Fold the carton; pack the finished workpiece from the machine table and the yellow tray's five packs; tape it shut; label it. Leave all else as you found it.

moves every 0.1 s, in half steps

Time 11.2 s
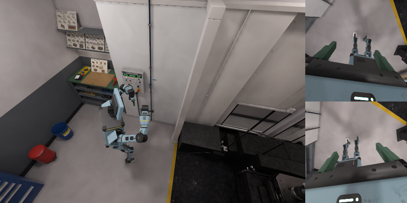C548 R482811458500600500541500409110e474792391 L431822533499600500540500408110e392803589

B489527512
B489529512
B488531512
B488531513
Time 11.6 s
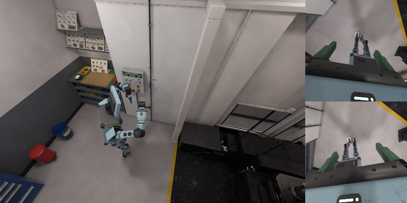C548 R471811473500600500545500411110e467792404 L417822546499600500544500410110e378803599

B488532514
B487533514
B487534514
B487535514
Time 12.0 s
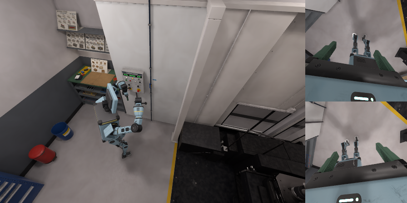C548 R459811488500600500549500413110e458792419 L402822559499600500548500412110e361803610

B486535514
B486536515
B486537515
B486537515
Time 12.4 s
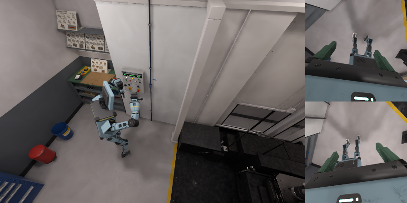C548 R446811504500600500553500415110e448792434 L385822572499600500551500414110e342803621

B485538516
B485538516
B485539516
B485539516
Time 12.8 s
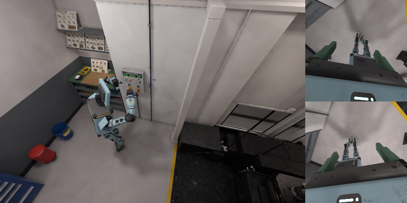C548 R431811520500600500557500418110e437792450 L367822585499600500556500417110e322803632

B484540517
B484540517
L498500499 B484541517
B484541517
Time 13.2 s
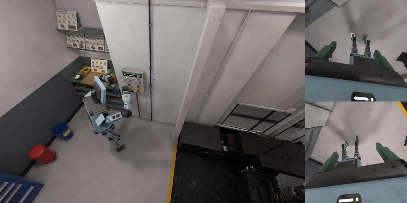C548 R414811536500600500561500421110e424792467 L347822597499600500560500420110e300803642

B484541517
B484541517
B484541517
B484541517
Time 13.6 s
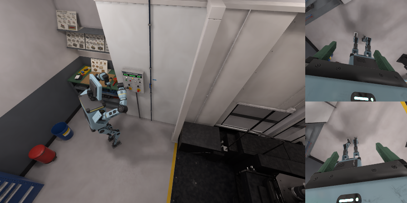C548 R396811552500600500565500424110e410792483 L327822609499600500564500423110e277803652

B484541517
B484541517
B484541517
B484541517
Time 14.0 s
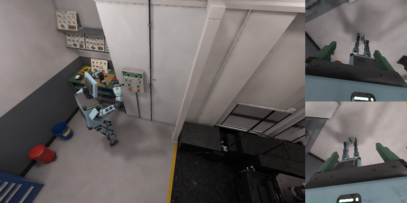C548 R378811566500600500569500427110e395792498 L305822620499600500568500427110e253803660

B484541517
B485540517
B485540516
B485540516
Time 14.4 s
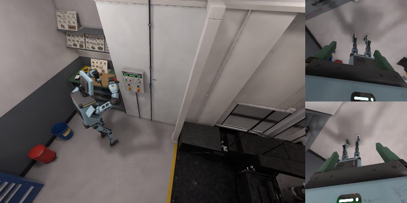C548 R359811579500600500572500431110e379792512 L284822630499600500571500430110e230803667

B485539516
B485538516
B485538516
B485538516
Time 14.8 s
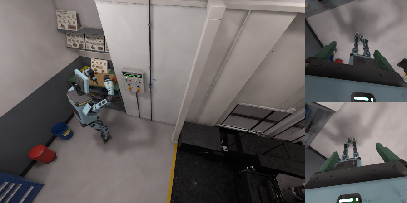C548 R341811591500600500576500434110e364792525 L263822638499600500575500434110e207803672

B485537516
B486537515
B486536515
B486535514
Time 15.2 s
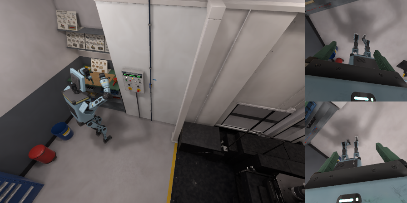C548 R323811602500600500579500438110e349792537 L243822644499600500578500437110e185803676

B487534514
B487534514
B488532514
B488531513
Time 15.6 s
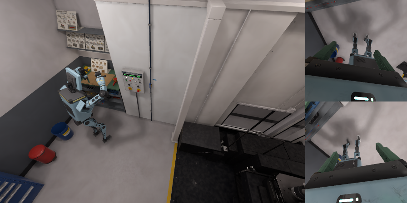C548 R306811610500600500581500441110e335792546 L224822650499600500580500440110e165803679

B488531513
B488530512
B489529512
B490528511
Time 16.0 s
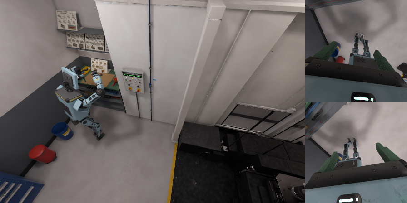C548 R292811616500600500583500444110e321792555 L209822653499600500582500443110e147803681

B490526511
B490525510
B491524510
B491523510
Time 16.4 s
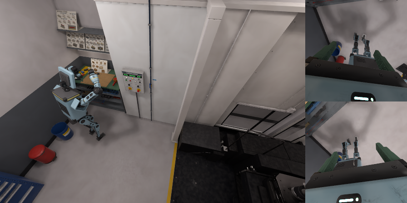C548 R278811623500600500585500447110e310792561 L193822656499600500584500446110e132803682

B491522509
B492521508
B493519508
B493518508
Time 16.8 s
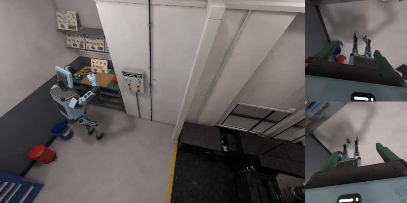C548 R267811627500600500586500449110e300792567 L182822658499600500586500448110e119803682

B494517507
B495515506
B495514506
B495513505
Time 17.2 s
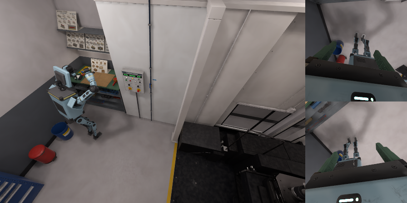C548 R259811630500600500587500451110e293792570 L173822660499600499587500450110e110803682

B495511505
B496510504
B497508504
B498507503
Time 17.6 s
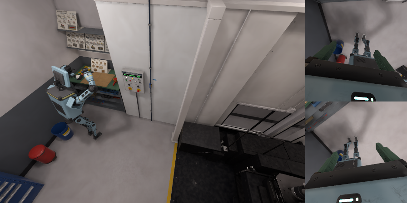C548 R254810631500600500588500452110e289792573 L168822660499600500587500451110e104803682

B498506502
B498504501
B499502501
hold
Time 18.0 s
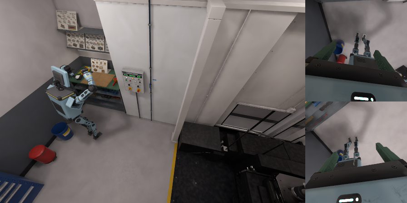C548 R252811632500600500588500452110e287792574 L166822661499600499587500451110e101803682

hold
hold
hold
hold
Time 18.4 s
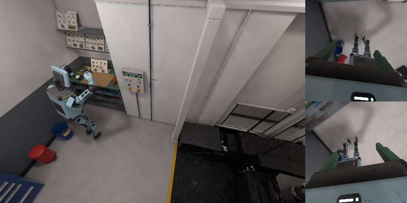C548 R252811632500600500588500452110e287792574 L166822661499600499587500451110e101803682

hold
hold
R490496530501506515460e492490506 L501512515506504500460e492496498
R481492559505512529460e484482512 L502522528510510501460e483492494
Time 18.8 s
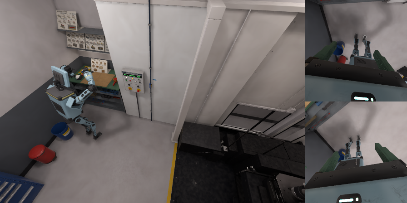C548 R251810636492600501586507450098e286791574 L166823663499600503586502449101e100803682

R477490570506516533460e482486517 L502526534512510502460e481490494
R480490567508518534460e488500524 L502524534515510500460e479490493
R482496563506518533464e495514528 L504526535515510500461e483494494
R484494558506518533500 L505524535515510500500e488500498
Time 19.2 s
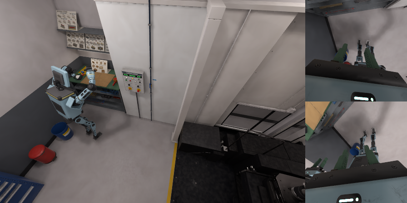C548 R247809649471596507576527441047e283790579 L167828669499599511583507444050e097801681

R483496553505520531500 L505526535513510500500e493508502
R485496552505522531500 L505526535513510498500
R485498548505522531500 L505524537515510499500
R486500544503522530500 L507524536515510500500
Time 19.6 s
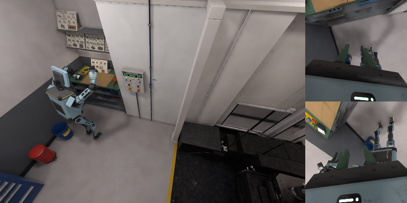C548 R243808660452586516557545432040e283795584 L168834677501598521578513439040e095803681

R488502542502522532500 L508524534515510500500
R489502541502522532500 L507524536515510499500
R490504539501524530500 L505524535515510499500
R488504538501524530500 L506524533513510498500
